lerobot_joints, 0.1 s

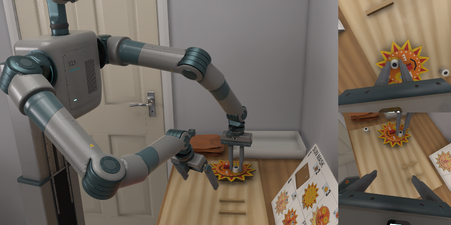R joints 55 19 -85 101 -127 59 6, 531 110 126, 13 49 -86, 97 -25 0, 128. L joints 89 -11 139 83 -96 -41 23, 606 377 60, 0 0 -100, -100 -4 0, 31. Torso joints 890. Base. Camera 968 -1095 861, -39 86 -33, 92 40 -5
{"right_j1.pos": 55.5, "right_j2.pos": 18.7, "right_j3.pos": -85.2, "right_j4.pos": 101.0, "right_j5.pos": -126.8, "right_j6.pos": 59.1, "right_j7.pos": 6.5, "right_grip.pos": 100, "left_j1.pos": 88.9, "left_j2.pos": -11.1, "left_j3.pos": 138.9, "left_j4.pos": 83.1, "left_j5.pos": -96.3, "left_j6.pos": -41.3, "left_j7.pos": 22.7, "left_grip.pos": 24, "t1.pos": 889.9, "forward.pos": 0.0, "left.pos": 0.0, "turn_left.pos": 0.0}

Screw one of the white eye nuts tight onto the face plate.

{"right_j1.pos": 55.4, "right_j2.pos": 18.6, "right_j3.pos": -85.2, "right_j4.pos": 100.9, "right_j5.pos": -126.8, "right_j6.pos": 59.0, "right_j7.pos": 6.4, "right_grip.pos": 100, "left_j1.pos": 89.7, "left_j2.pos": -9.9, "left_j3.pos": 141.2, "left_j4.pos": 83.2, "left_j5.pos": -97.4, "left_j6.pos": -39.1, "left_j7.pos": -11.7, "left_grip.pos": 18, "t1.pos": 890.7, "forward.pos": 0.0, "left.pos": 0.1, "turn_left.pos": 0.0}
